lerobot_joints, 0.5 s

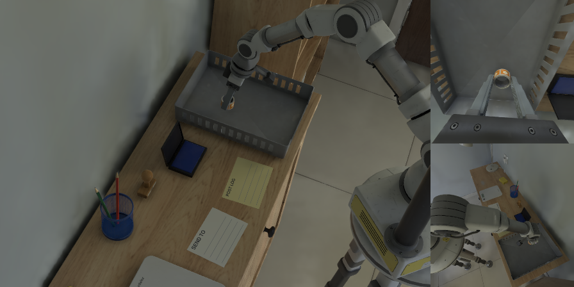R joints -17 61 12 79 -12 33 -14, 578 267 855, 12 12 -99, -71 71 0, 38. Torso joints 362. Camera -642 965 2391, 55 -30 -78, -39 -92 9
{"j1.pos": -16.8, "j2.pos": 60.7, "j3.pos": 11.9, "j4.pos": 78.6, "j5.pos": -11.8, "j6.pos": 32.6, "j7.pos": -13.7, "grip.pos": 47, "t1.pos": 361.6}

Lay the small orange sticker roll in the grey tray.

{"j1.pos": -16.9, "j2.pos": 61.5, "j3.pos": 11.6, "j4.pos": 78.5, "j5.pos": -11.9, "j6.pos": 31.7, "j7.pos": -13.7, "grip.pos": 44, "t1.pos": 361.7}
